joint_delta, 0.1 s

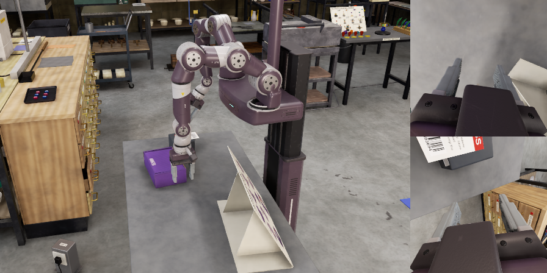R joints 77 45 47 102 -60 -40 -113, 242 -417 141, 58 1 -82, 82 3 58, 72. L joints -1 53 19 107 -4 1 -82, 394 184 143, 1 0 -100, -100 -6 -1, 60. Torso joints 902. Base. Camera 693 1549 1026, -25 -86 -45, -96 28 -1

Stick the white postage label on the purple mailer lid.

R507509493498479503510500 L556487510478576527369500 B500500500
